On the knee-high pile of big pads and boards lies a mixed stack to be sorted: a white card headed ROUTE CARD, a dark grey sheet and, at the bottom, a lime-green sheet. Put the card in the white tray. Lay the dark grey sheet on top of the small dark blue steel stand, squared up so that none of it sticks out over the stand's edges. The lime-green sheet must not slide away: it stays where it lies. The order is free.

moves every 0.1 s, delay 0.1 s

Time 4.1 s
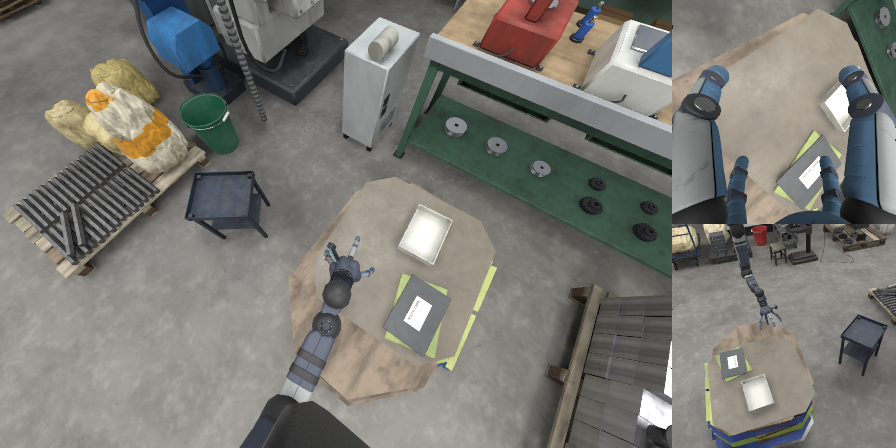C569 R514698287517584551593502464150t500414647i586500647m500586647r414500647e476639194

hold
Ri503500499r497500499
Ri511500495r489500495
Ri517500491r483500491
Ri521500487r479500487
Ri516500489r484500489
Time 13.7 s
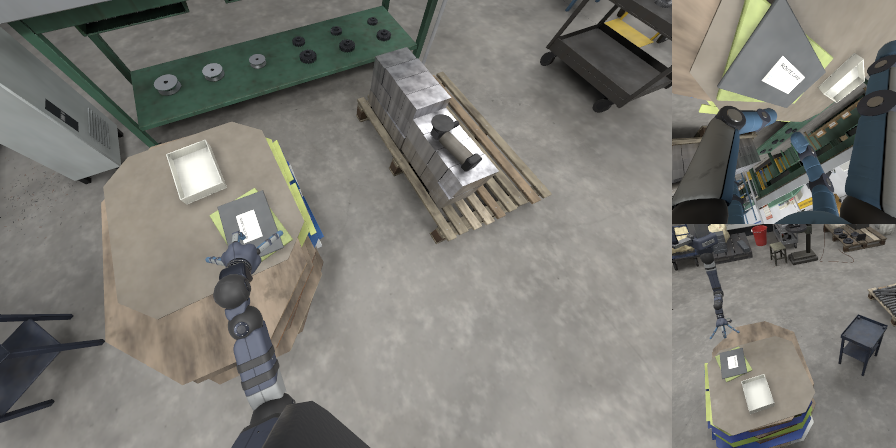C569 R431671293473574561471433568030t500477646i612500631m500523647r388500631e473639195

R500521500e500521500
R500520500e500521500
R500517500e500521501
R500514500e499520502
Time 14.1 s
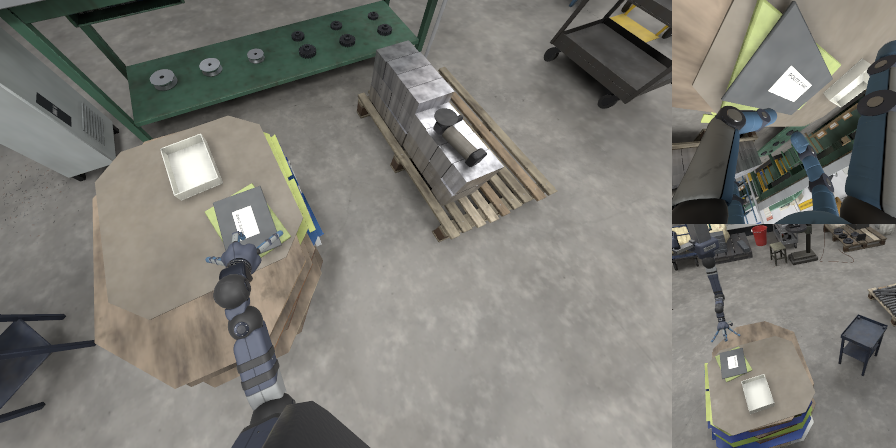C569 R431671293473574561471433568030t500477646i612500631m500523647r388500631e473639195

R500510501e500513501
R500505500e500506500
R500502500
hold
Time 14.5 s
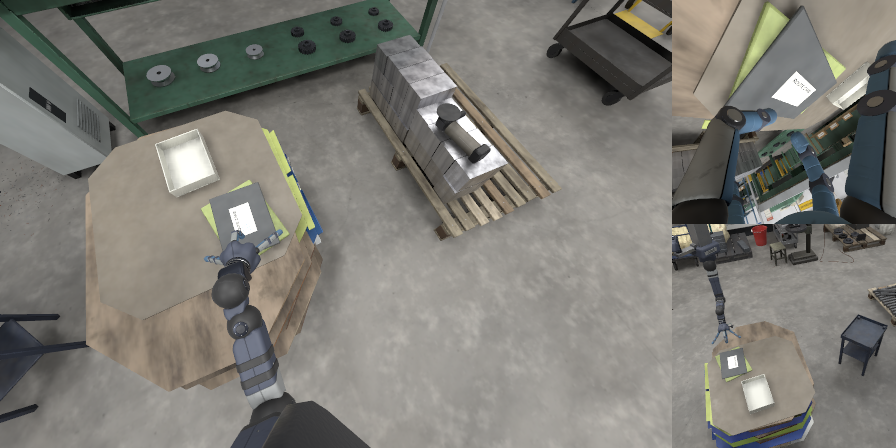C569 R431669293473574562471433568030t500477646i612500631m500523647r388500631e472639195

hold
hold
R490509518497500499500
R480517537494499497500
R474517547494499497500
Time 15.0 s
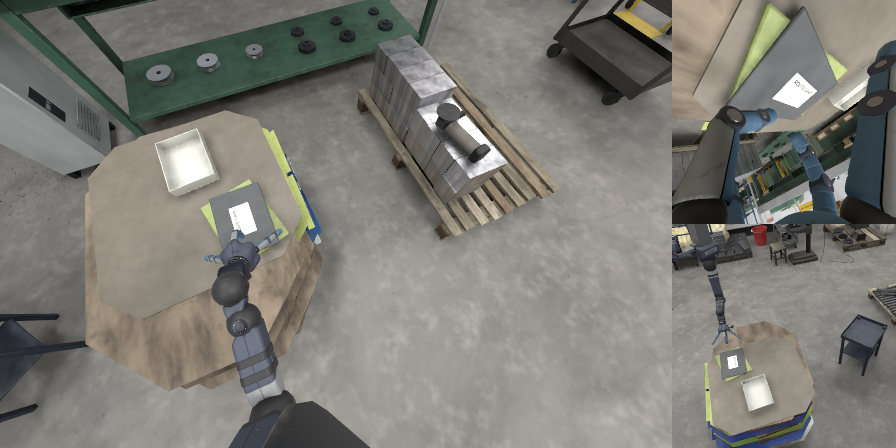C569 R429671296474576560471435570030t500477646i612500631m500523647r388500631e471639199

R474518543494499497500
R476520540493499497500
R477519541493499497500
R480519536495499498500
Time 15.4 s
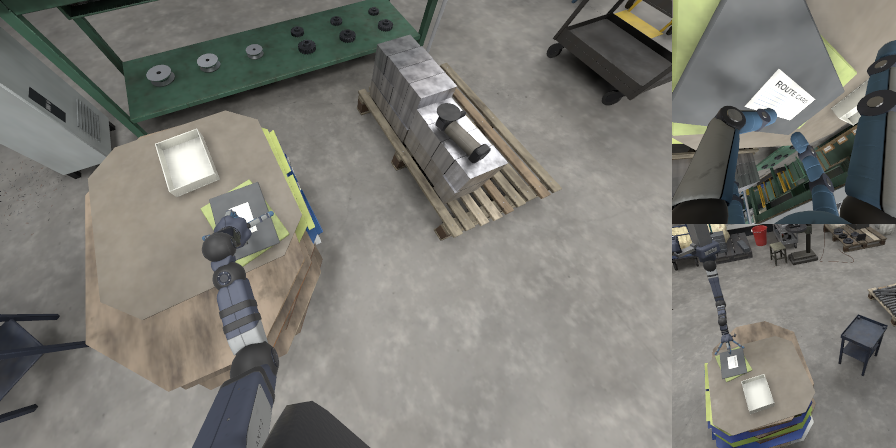C569 R418680315477582552467443575030t500477646i612500631m500523647r388500631e460632222

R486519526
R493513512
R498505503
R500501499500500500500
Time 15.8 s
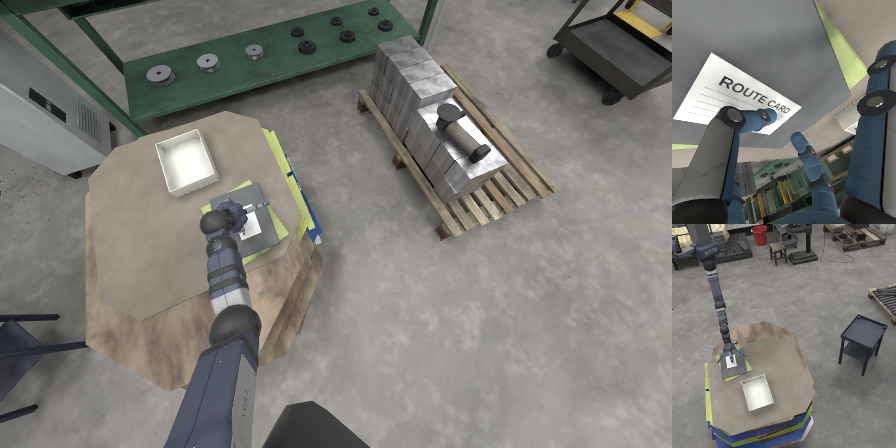C569 R412686326478585548465447577030t500477646i612500631m500523647r388500631e453622236

hold
R502501499
R509501496499500499500
R518500492497500498500
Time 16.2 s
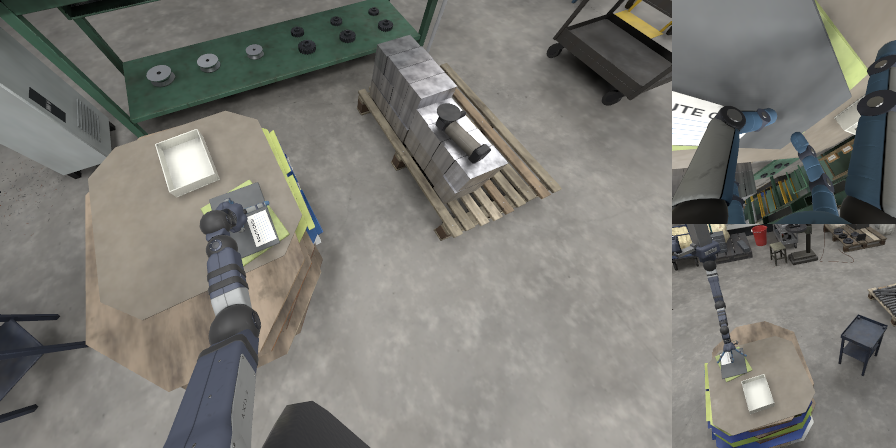C569 R412687326478585548465447577030t500477646i612500631m500523647r388500631e453623236

R523500490497500498500
R522501491497500499500
R513501494
hold
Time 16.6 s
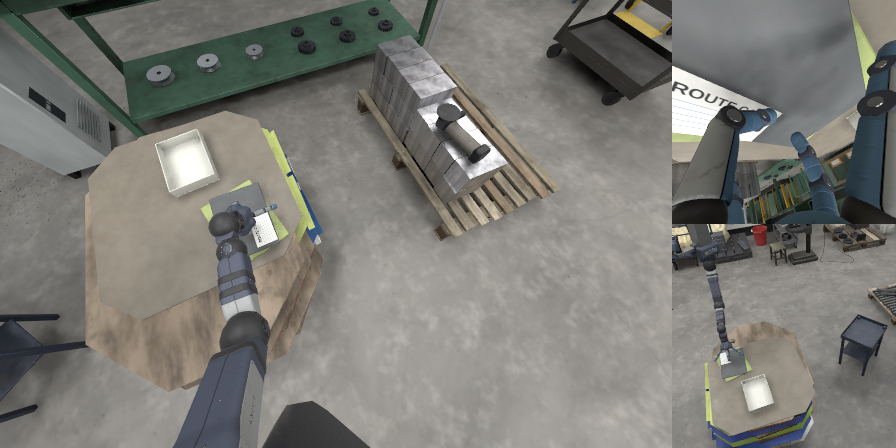C569 R419687323480587545464451579030t500477646i612500631m500523647r388500631e458626233

hold
hold
hold
R500502500
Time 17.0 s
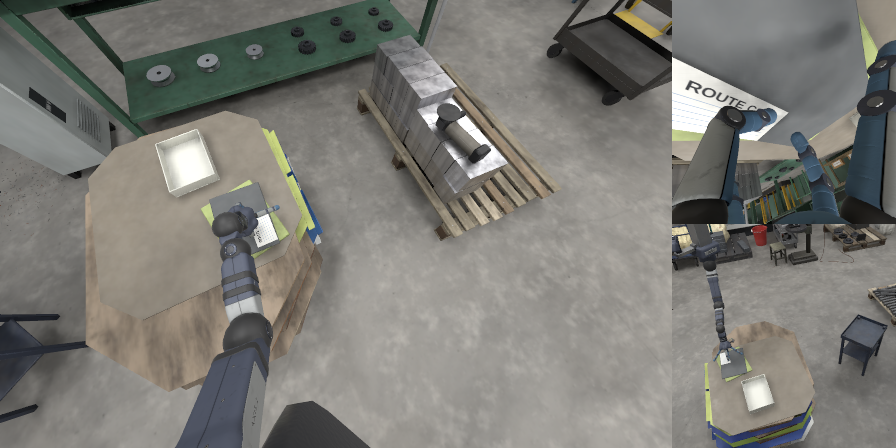C569 R421687322480588544464452580030t500477646i612500631m500523647r388500631e458626232

R500503500
R500504500
R500504500
R500504500
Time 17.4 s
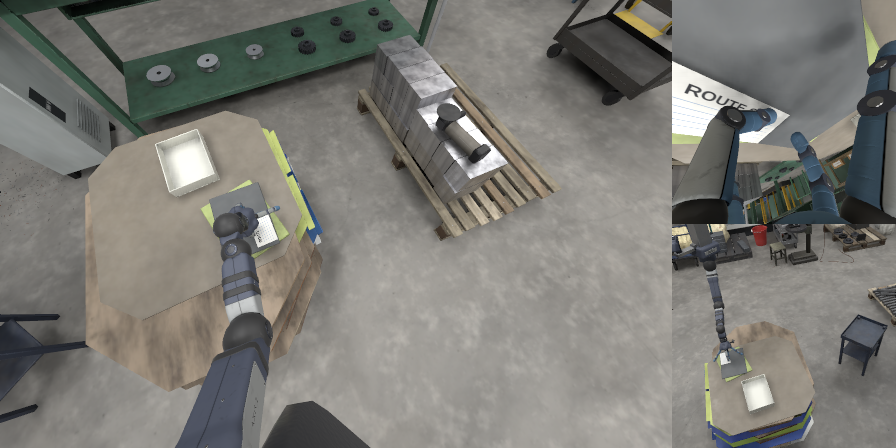C569 R421688322480588544464452580030t500477646i612500631m500523647r388500631e458626233

R500504500
R500505500
R500505499
R500499500t500497502
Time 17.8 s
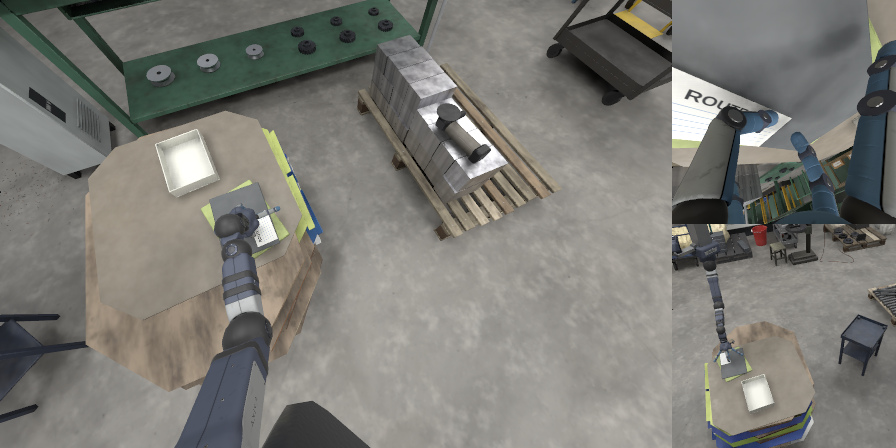C569 R421690322480588544464452580027t500480645i612500631m500523647r388500631e458626233

R500499499t500495503
hold
Rt500496502
Rt500496501
hold
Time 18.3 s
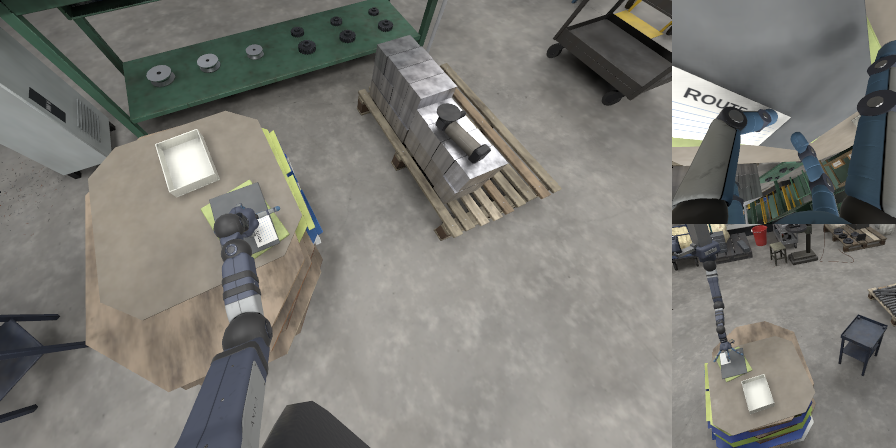C569 R421689322480588544464452580028t500479646i612500631m500523647r388500631e458626233

Rt500495501
hold
R500500499
R500496499
R502493498
R510494496t500500501
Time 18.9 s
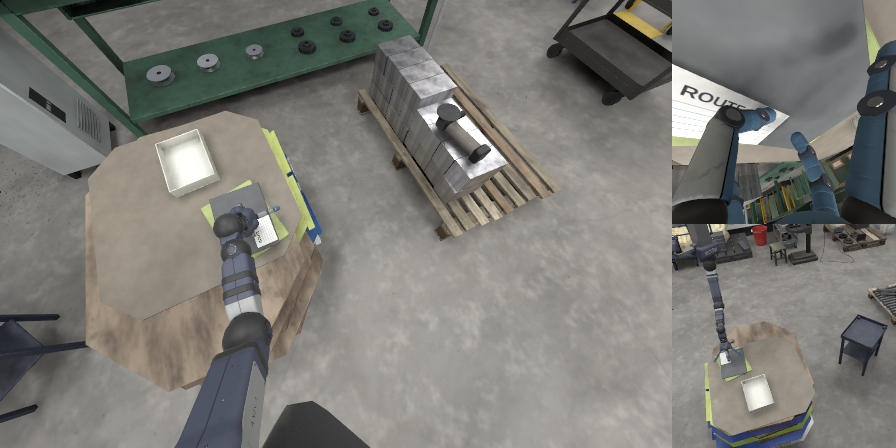C569 R421689322480588544464452580032t500475647i612500631m500523647r388500631e458626233

R518497494t500502500
R522501493t500503499
R519503494
R511503496
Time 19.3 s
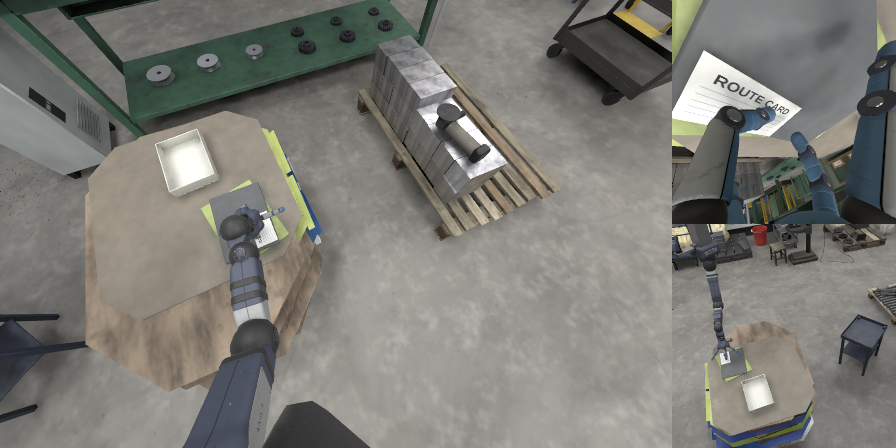C569 R428687320480588544464452580031t500476647i612500631m500523647r388500631e462629229

hold
hold
hold
hold
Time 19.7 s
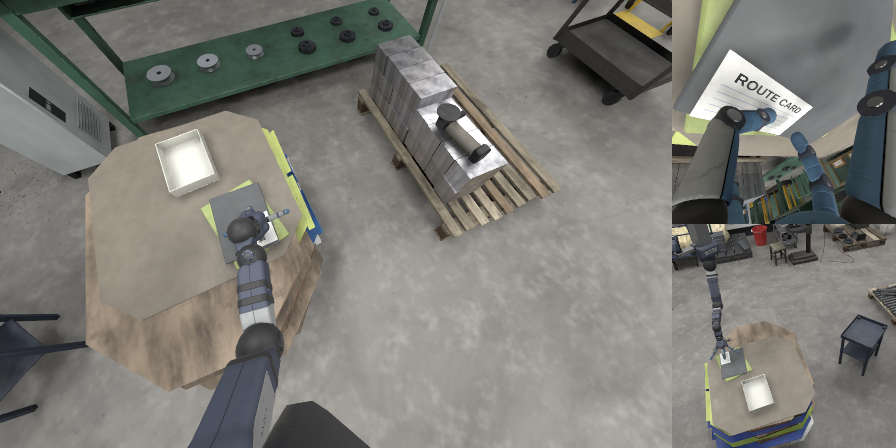C569 R431688319480588544464452580030t500477647i612500631m500523647r388500631e464630228

R500502500
R500504500
R500504500
R500504500
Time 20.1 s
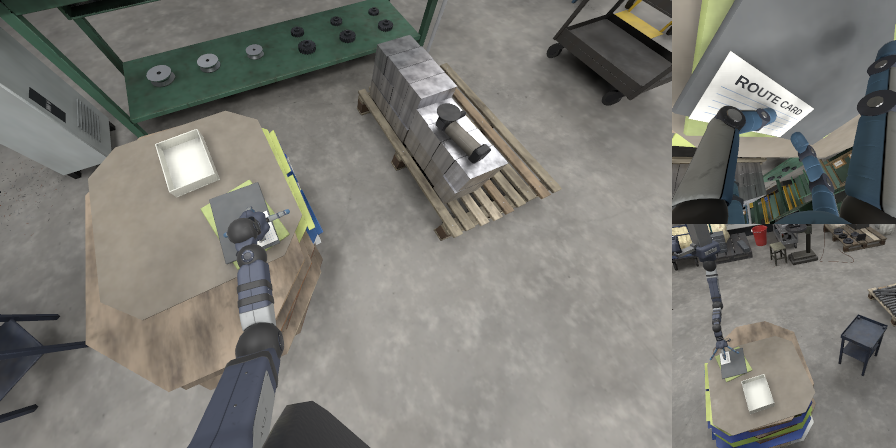C569 R431689319480588544464452580030t500477647i612500631m500523647r388500631e464630228

R500504500
R500505500
R500506499
R500499500t500496502
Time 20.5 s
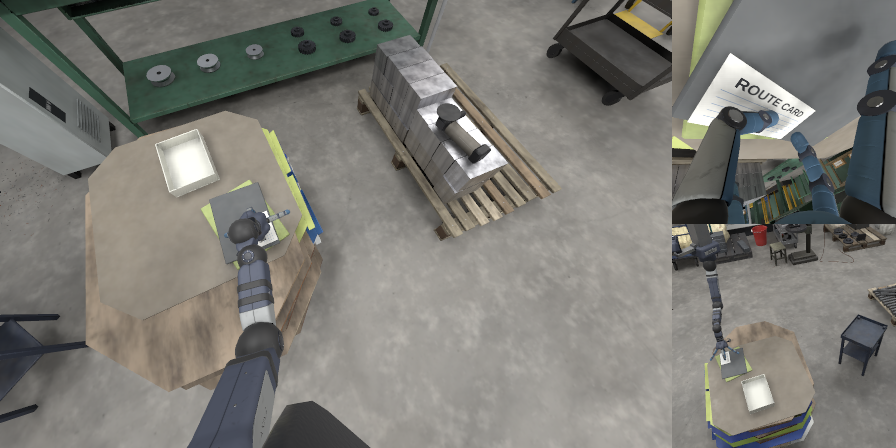C569 R431690319480587544464452580026t500481645i612500631m500523647r388500631e464630228

R500498499t500494503
Rt500494503
hold
Rt500495502
hold
R500502498
R500502494t500495502
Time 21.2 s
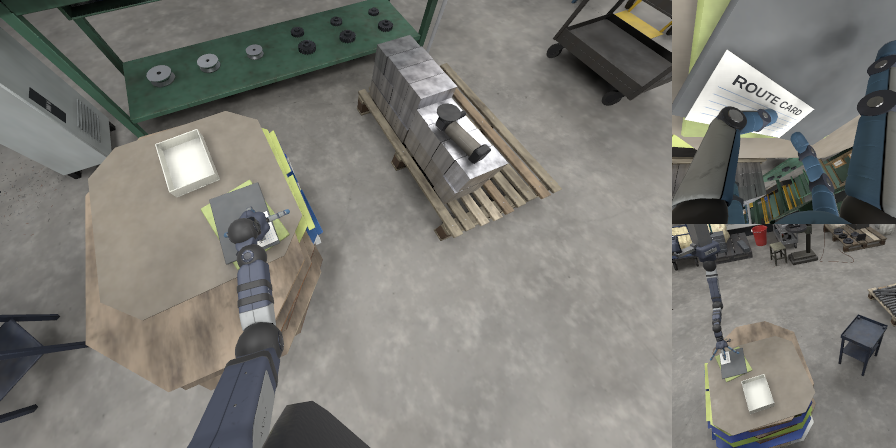C569 R430689319480587544464452580029t500478646i612500631m500523647r388500631e464630228

R500502489t500494502
R499502481
R497502475
R497503472
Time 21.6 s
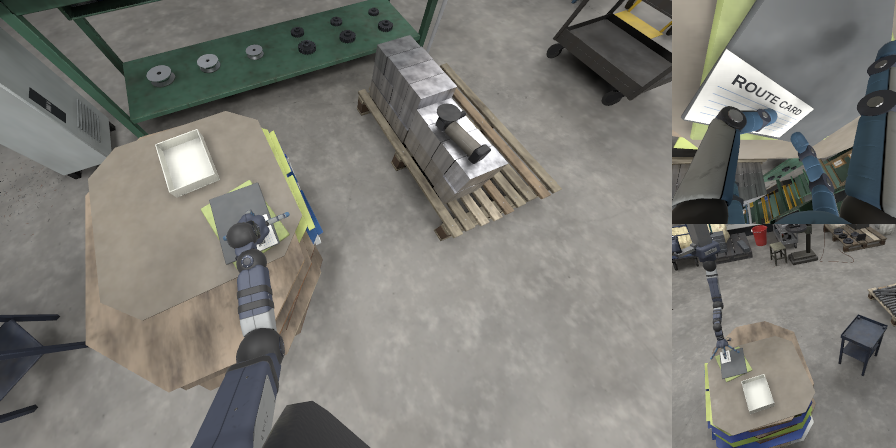C569 R430689316480587544464451580029t500478647i612500631m500523647r388500631e464632224

R498503473
R498502478t500494502
R499501485
R499496492
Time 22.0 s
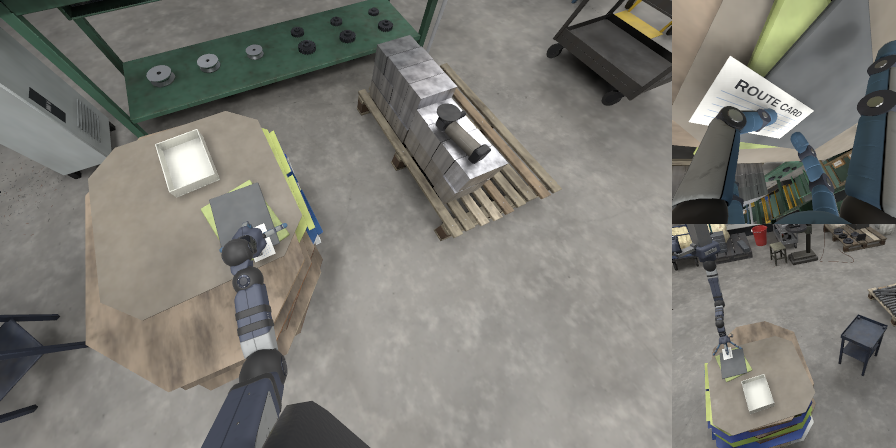C569 R429689306480587544464451580029t500478646i612500631m500523647r388500631e466635215

R501490495501500500500t500494502
R506491486506500503500t500497501
R512495474511500505500t500503499
R516498466513500506500t500505499
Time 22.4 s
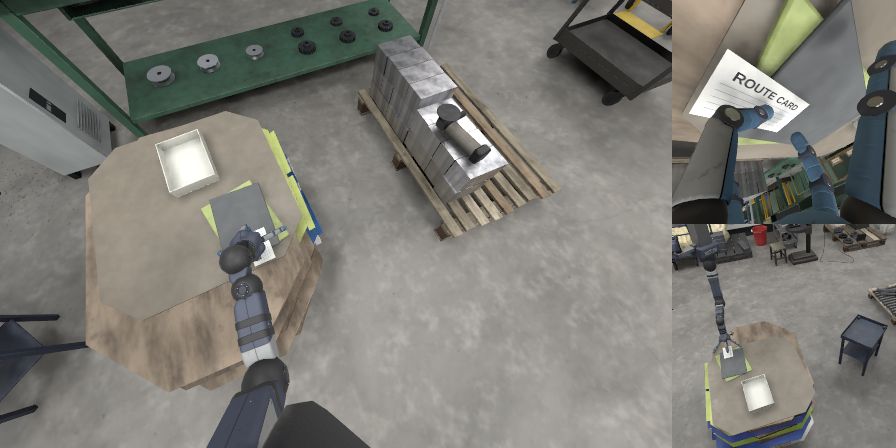C569 R430686302480586546464450579035t500472648i612500631m500523647r388500631e468637209

R515498466514500506500t500504499
R514498468515500507500t500502499
R514498470514500506500
R509498481509500504500
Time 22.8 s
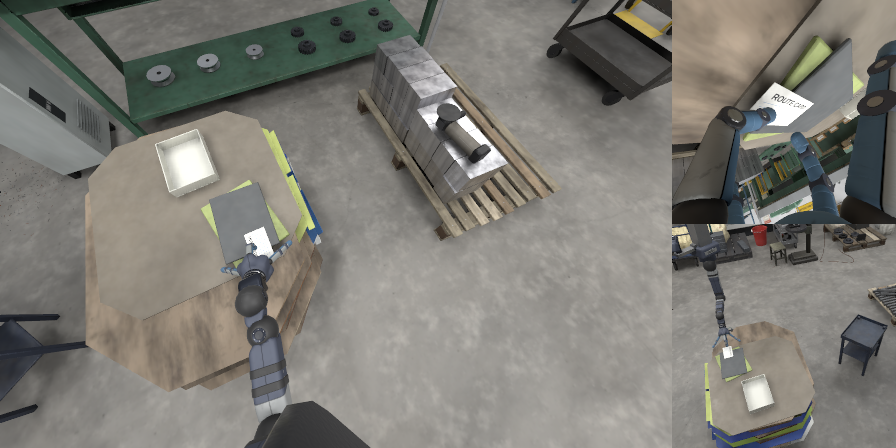C569 R437685287471572563470431566030t500477647i612500631m500523647r388500631e476639184

hold
R499499502
hold
R501503498
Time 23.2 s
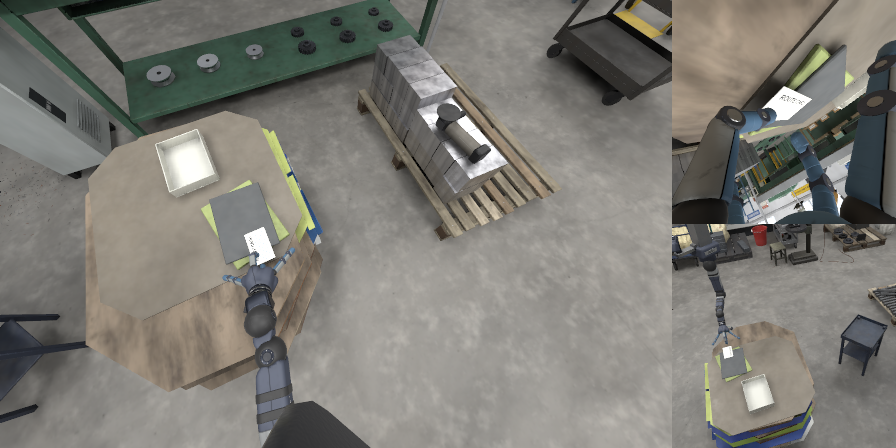C569 R439684283469566569473425560030t500477647i612500631m500523647r388500631e478638176

R502510499
R503517500
R502519501
R500517503
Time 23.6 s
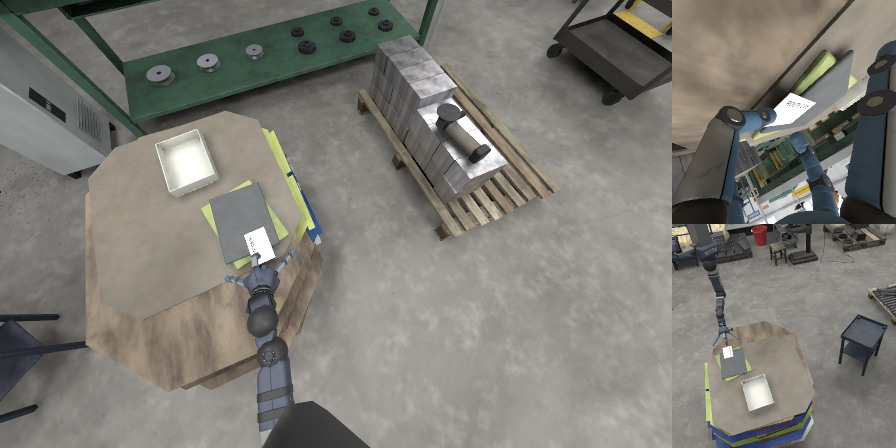C569 R439688282469566568473425560030t500477647i612500631m500523647r388500631e478638176

R497510509
R495504513
R493501514
R493500514
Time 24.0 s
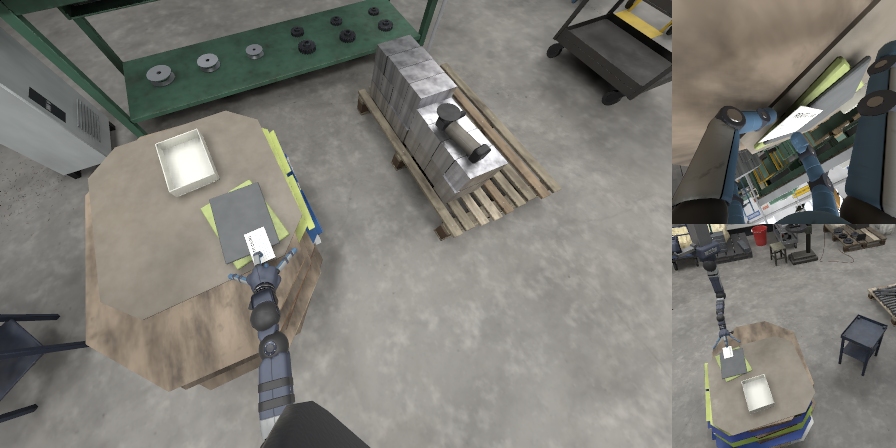C569 R439693285469566569473425560030t500477647i612500631m500523647r388500631e477639180

R495500512
R496499510
R498500506
R499500502
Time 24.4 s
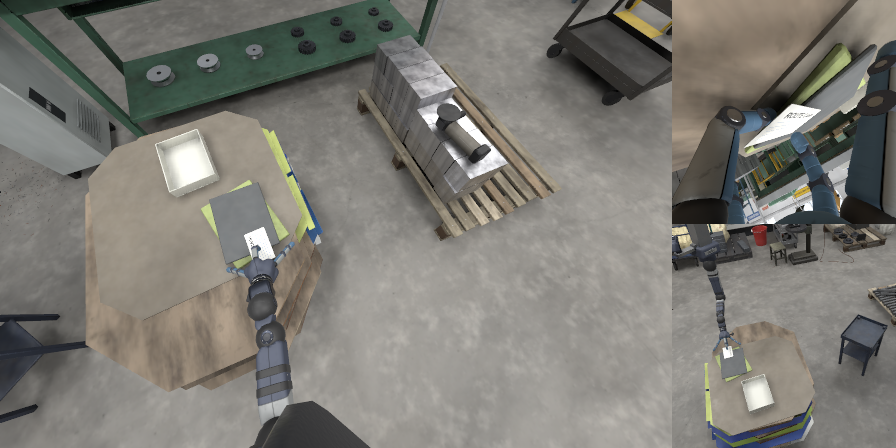C569 R436693291469566569473425560030t500477647i612500631m500523647r388500631e476639185

hold
hold
Rt500504500i502500498m500496500r498500498
Rt500505500m500494500
Rt500505500
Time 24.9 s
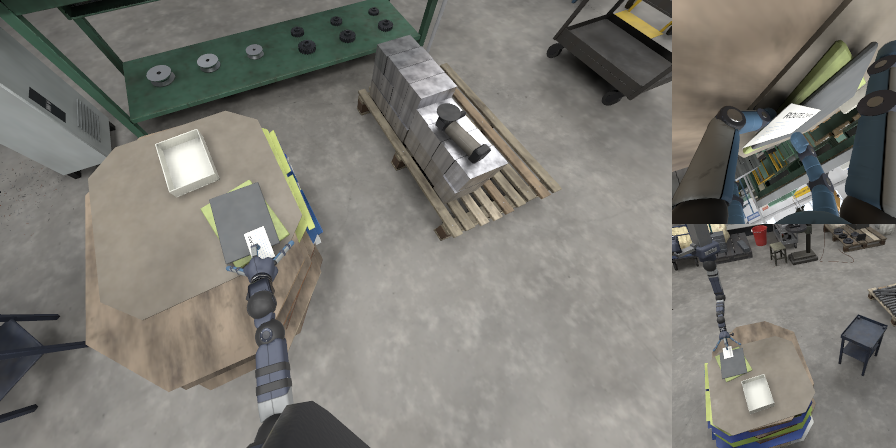C569 R436693291469566569473425560030t500477647i612500631m500523647r388500631e476639186

Rt500505500m500494500
Rt500505500m500494500
Rt500505500m500494500
Rt500505500m500494500
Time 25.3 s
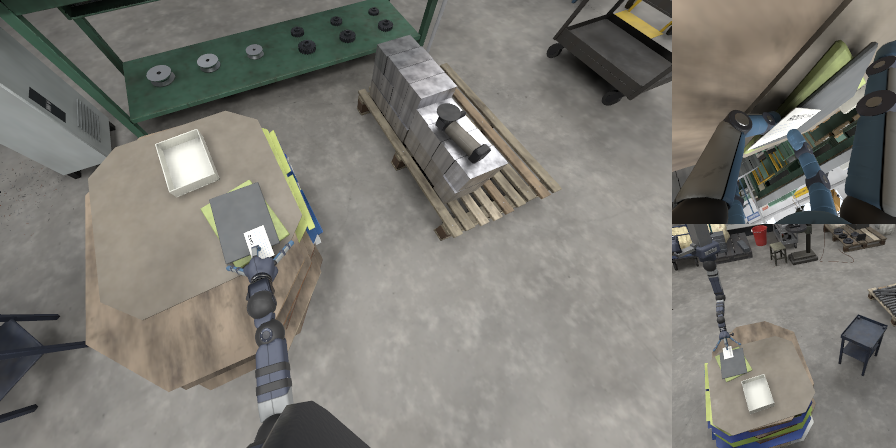C569 R436693291469566569473425560015t500484647i612500632m500516647r388500632e476639186

Rt500505500m500494500
Rt500505500m500494499
Rt500501499m500497498
Rt500508495i501500499m500487492r499500499
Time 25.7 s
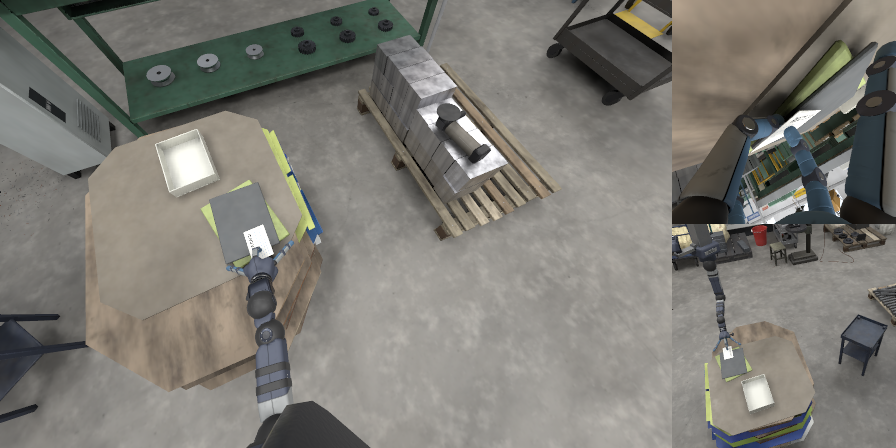C569 R436693291469566569473425560005t500489647i612500632m500511648r388500632e476639186

Rt500515491i498500501m500477485r502500501
Rt500519488i495500504m500472481r505500504
Ri494500504r506500504
Rt500517489i496500503r504500503
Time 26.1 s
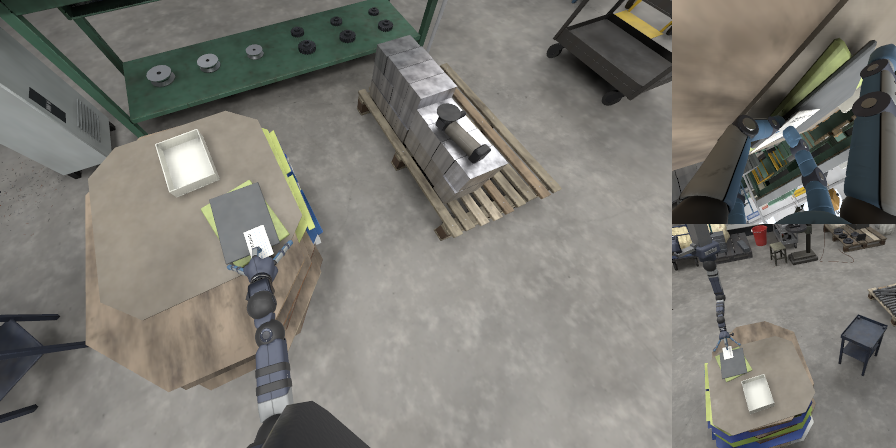C569 R436693292469565569473424559002t500491646i607500636m500509647r393500636e476639186

Rt500516489i498500502m500473481r502500502
hold
hold
Ri499500500r501500500
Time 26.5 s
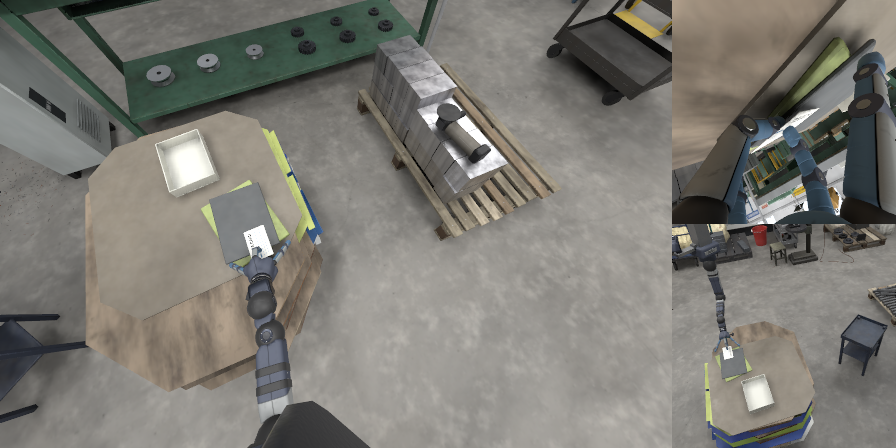C569 R436692292468565569473424559001t500492645i601500640m500509646r399500640e476639186

Ri498500501r502500501
Ri496500502r504500502
Ri495500503r505500503
hold
Ri496500502r504500502
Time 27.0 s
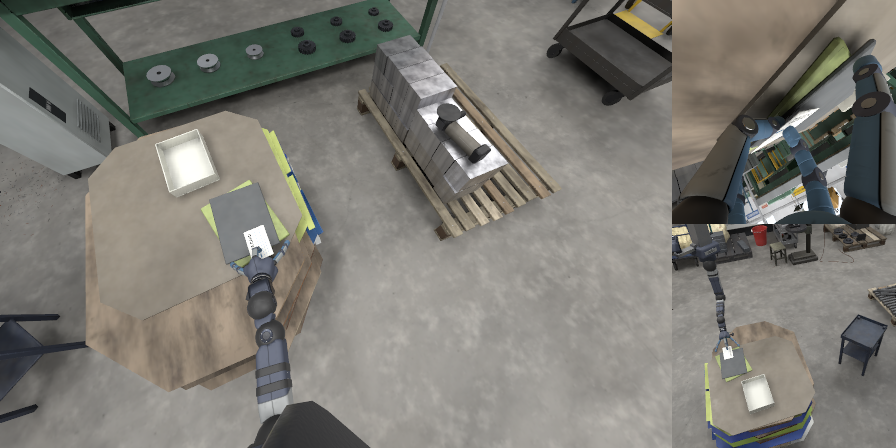C569 R436692292468565569473424559001t500491645i597500642m500509646r403500642e476639186

R500499499
R501493498
R500486499t500516490i497500501r502500501
R499480501
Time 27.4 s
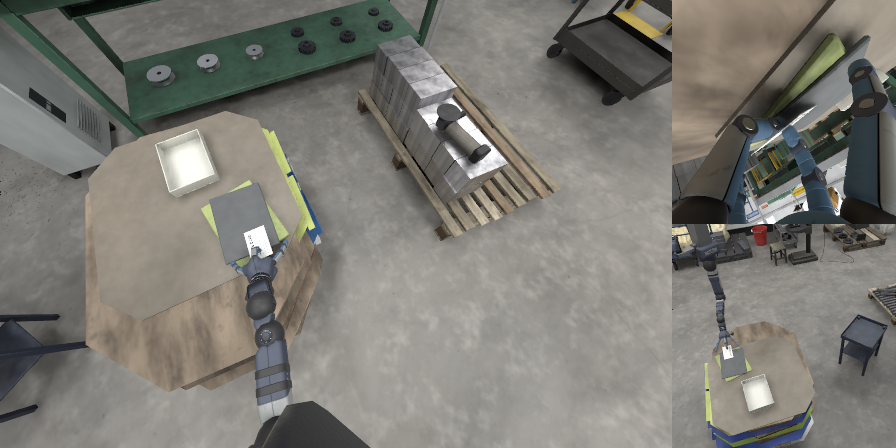C569 R436690291469565569473424559000t500492645i594500644m500508646r406500644e476639185

R497474506
R496468510i498500501m500476483r502500501
R492466518499501499500m500479486
R487468527498501499500
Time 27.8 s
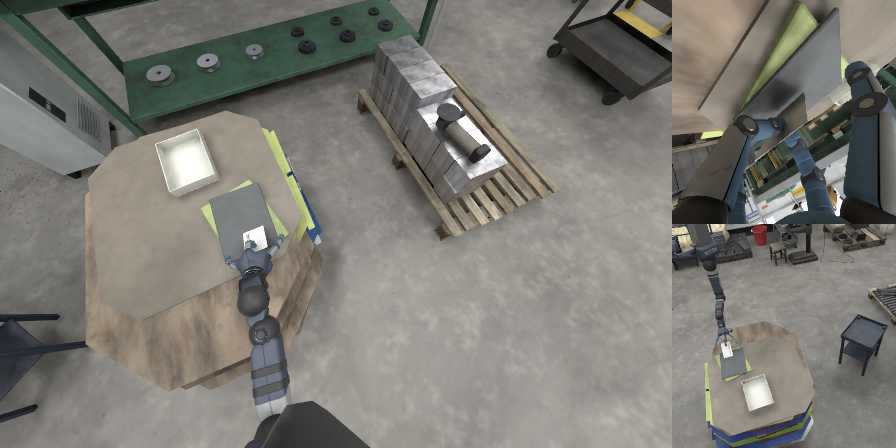C569 R434678294469566569473425560000t500492645i591500645m500505644r408500645e475639187

R481474536496500498500
R478481543494500497500
R476485547493501497500
R475486547493501497500
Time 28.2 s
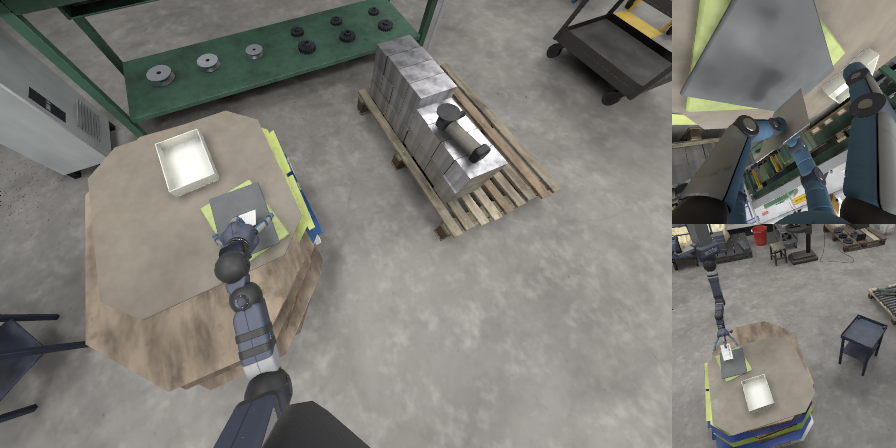C569 R427669308472570565471429564000t500493645i590500645m500505645r409500645e469638206

R475487546493501497500
R476487546493501497500
R482489536495501498500
R492494517497500499500
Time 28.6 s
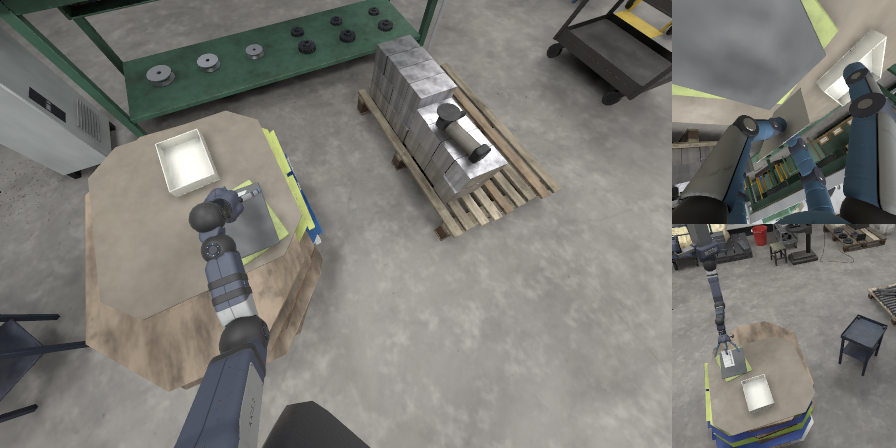C569 R415662331476579557469438572000t500493645i590500645m500505645r409500645e457626232

hold
R501502498500500500500
hold
hold
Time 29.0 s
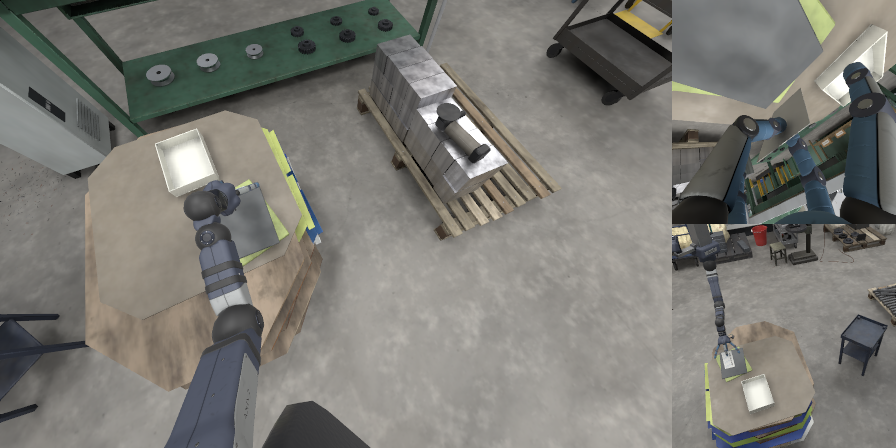C569 R414662333477580556469440573000t500493645i590500645m500505645r409500645e454622237

hold
R501500499
R501500499
hold
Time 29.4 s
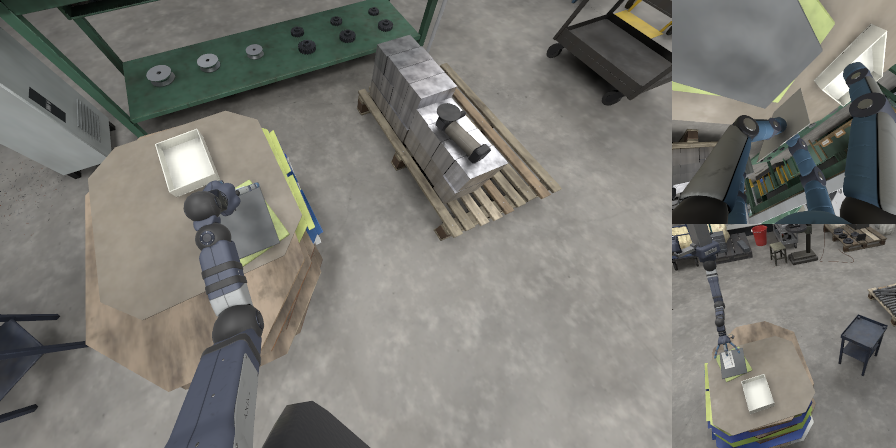C569 R414662333477580556469440573000t500493645i590500645m500505645r409500645e454622237

hold
hold
hold
B503505502
B509514507
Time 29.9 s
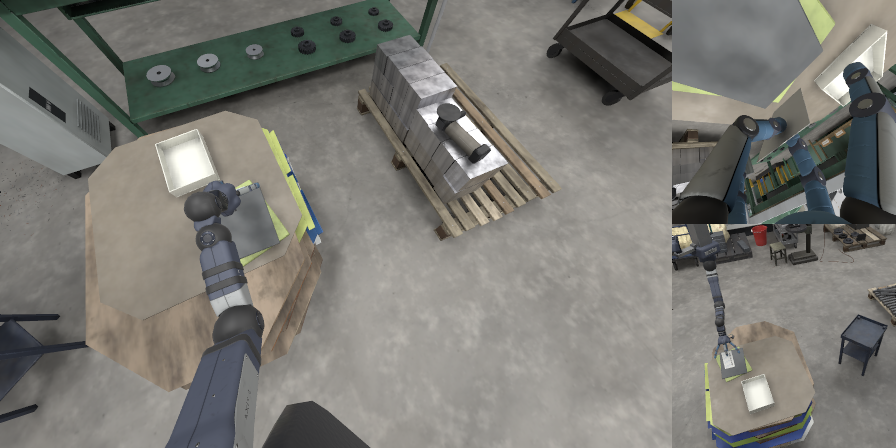C569 R414662333477580556469440573000t500493645i590500645m500505645r409500645e455623237

B515524512
B521532516
B526540520
B530546523
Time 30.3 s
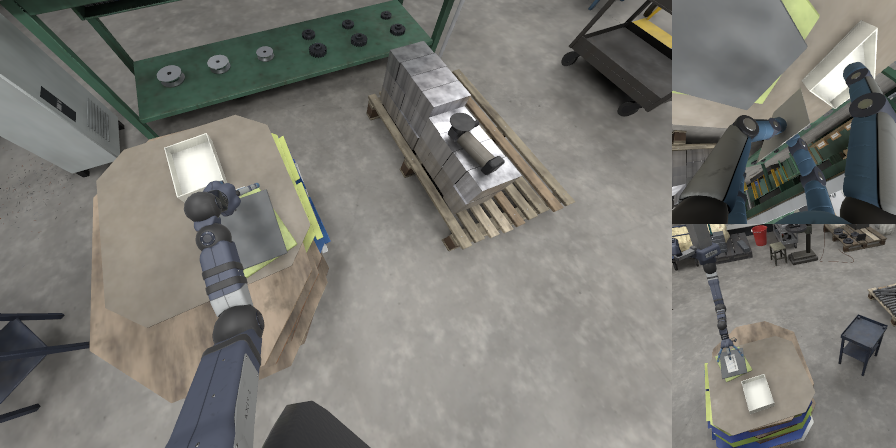C569 R414662332477580556469439573000t500493645i590500645m500505645r409500645e456623235

B532551525
B534554527
B535555527
B534554527
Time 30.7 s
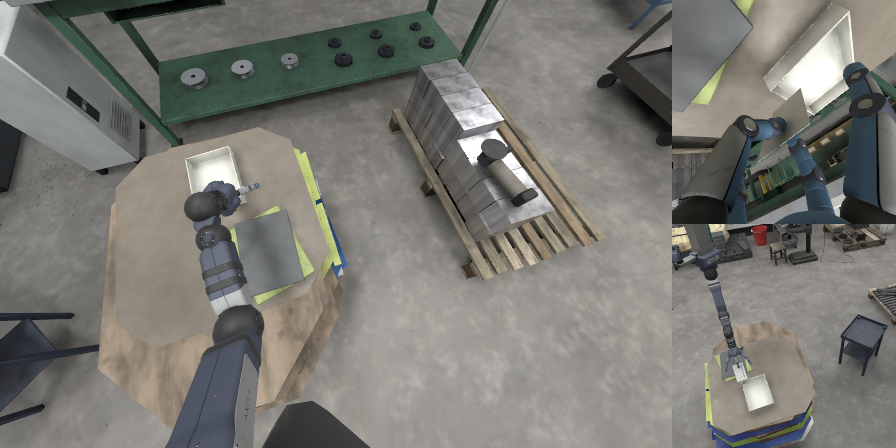C569 R414662332477580556469439573000t500493645i590500645m500505645r409500645e456623233

B532552525
B530547523
B526541520
B521533517
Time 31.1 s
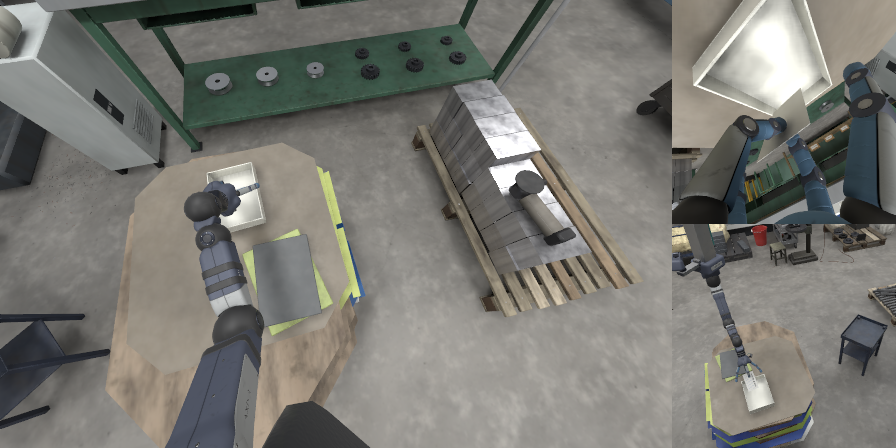C569 R414662333477580556469439573000t500493645i590500645m500505645r409500645e456623234

B516524513
B509514508
hold
hold
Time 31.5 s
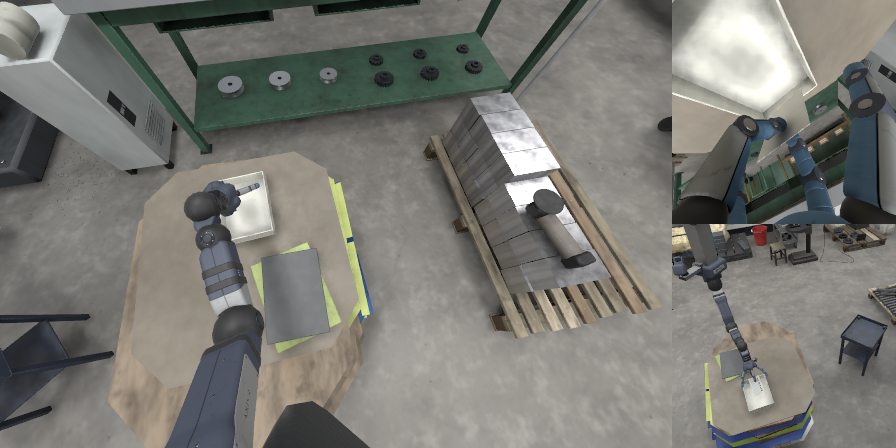C569 R414662333477580556469439573000t500493645i590500645m500505645r409500645e455623236

hold
hold
hold
hold
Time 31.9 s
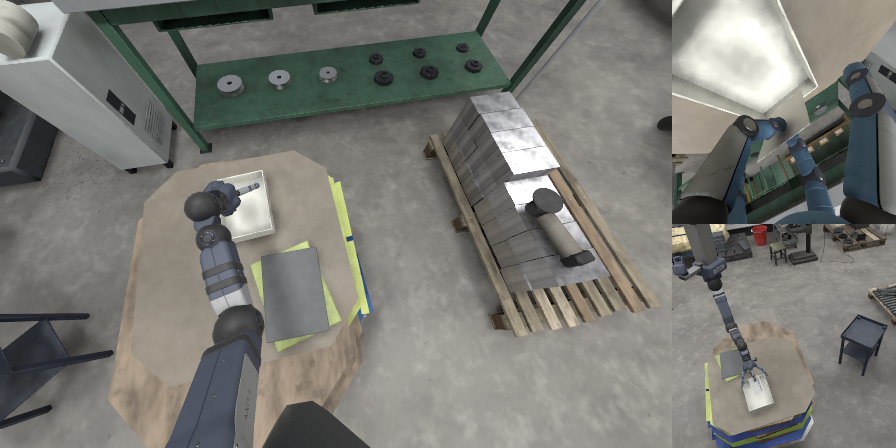C569 R414662333477580556469440573000t500493645i590500645m500505645r409500645e455623237

hold
R498510506504505502500
R496521511508510503500
R498526508507510502500
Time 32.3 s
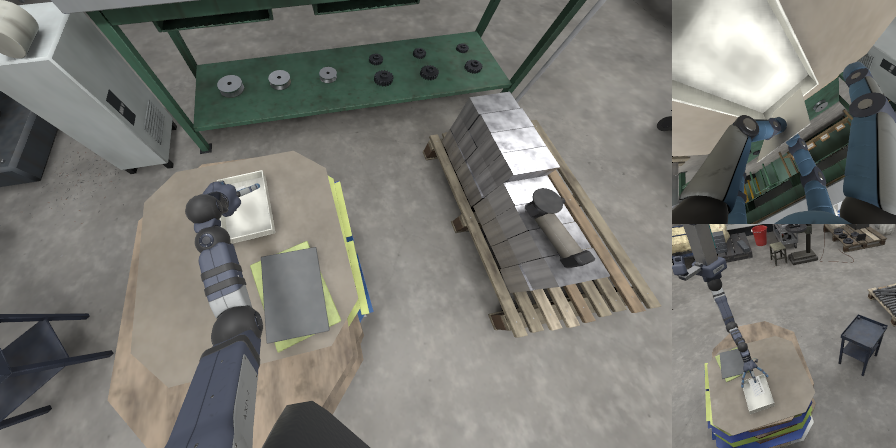C569 R413665334478577560474436572000t500493645i590500645m500505645r409500645e454623236

R499526505504506501500t500516489m500479485
R501525503502503500500
R500524500
R500522496496500499500
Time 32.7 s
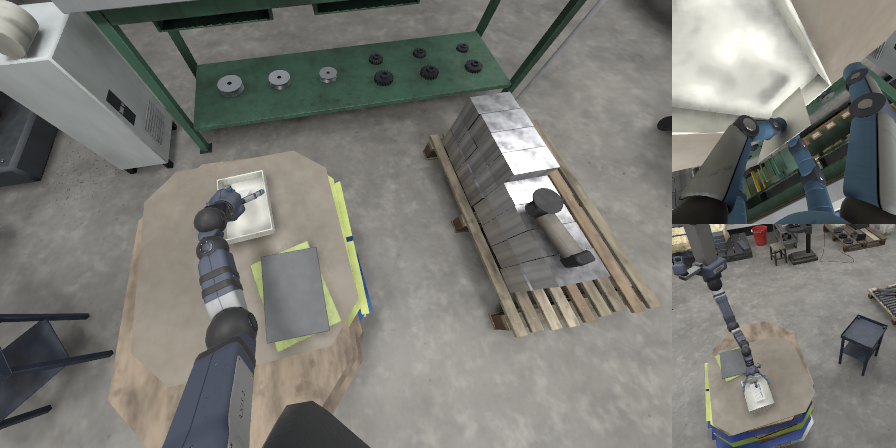C569 R413676337482573565480432571000t500493644i590500645m500506645r409500645e451623235

R502519493491500498500
R503515493487500497500
R502513492486500496500
R501508495491500498500
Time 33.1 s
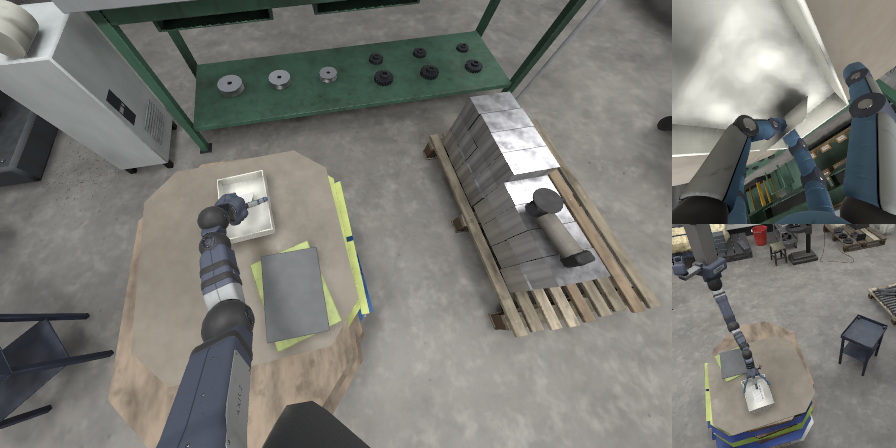C569 R414683334484581556478441578000t500493645i590500645m500505645r409500645e450620239

R501503497496500499500m500480487
hold
R500501499
hold
Rt500514491m500485491
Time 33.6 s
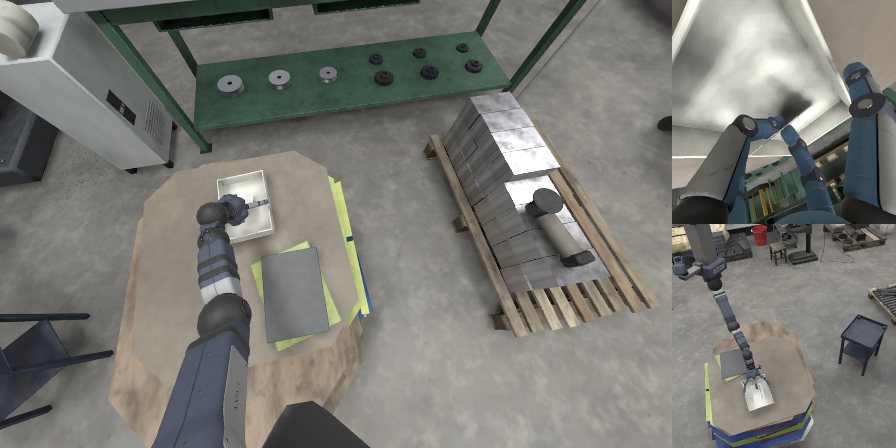C569 R414685332486585550477448582000t500491646i590500645m500505645r409500645e449617241

R500500500497500500500t500505497m500495497
R500500499494500499500t500499500m500501500
R500500500494500498500
R500501499494500498500t500500499m500501500
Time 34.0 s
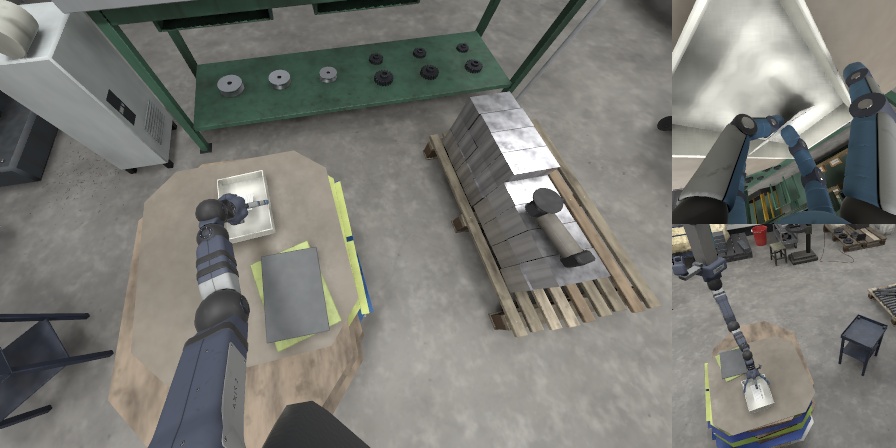C569 R414686332487588546477453585001t500489646i590500645m500506645r409500645e448616243

R501501497494500499500t500500499m500502500
R501502497493500499500t500498499m500503500
R501503497493500498500t500494500i508500496m500509501r492500496
R500502497494500498500t500489500i514500492m500515501
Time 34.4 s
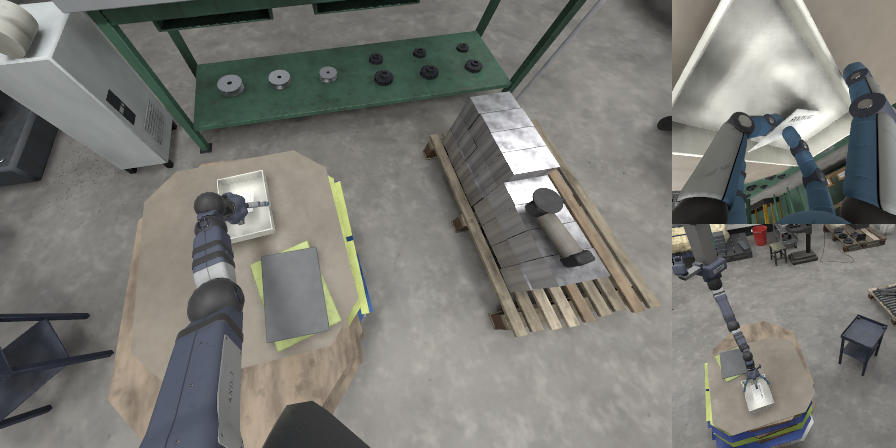C569 R415687331489592538476460588005t500487646i590500645m500508645r409500645e447611248

R501503496494500499500t500487500i514500492m500516501r482500488
R502504495494500499500t500489500i513500491m500514501r484500489
R502503495t500495500i512500492m500508501r487500490
R501503494i510500493r493500494
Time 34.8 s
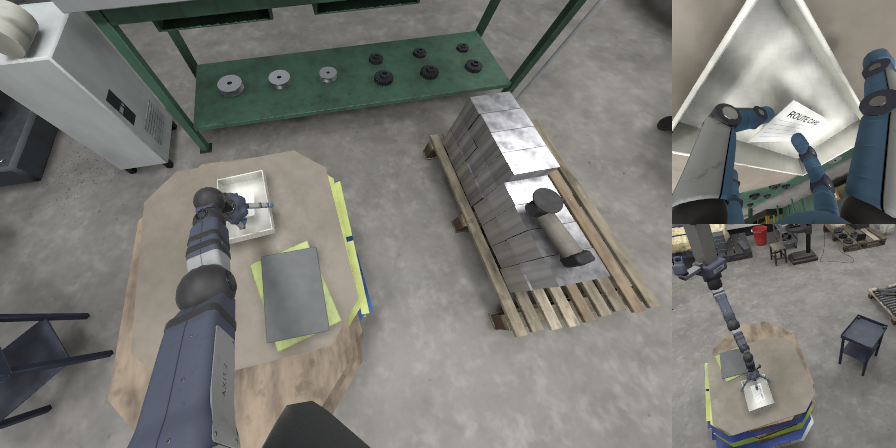C569 R415688329491595530475469592037t500473646i606500636m500526646r391500634e445604253

R502505491
R502503493r498500498
R501495497i501500499
R500486499i502500498
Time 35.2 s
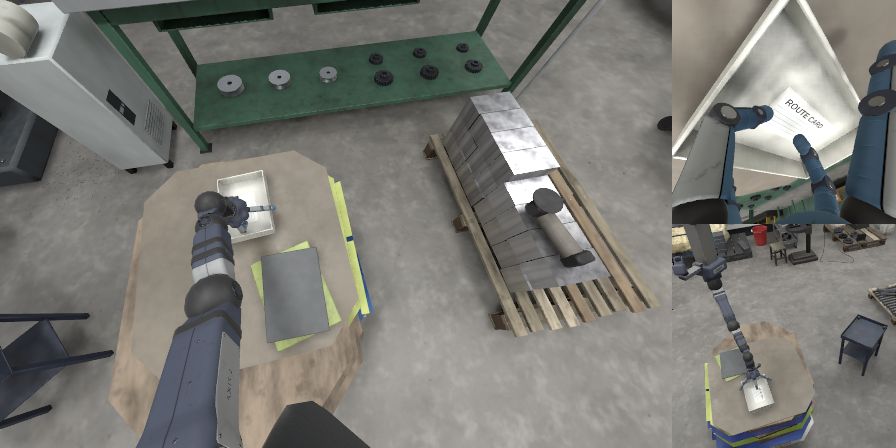C569 R416689326491595529475469592039t500472646i613500631m500527646r386500630e447609249

R500474500501500500500
R501467498503499501500
R503474492507496502500
R507487486511494503500i503500497
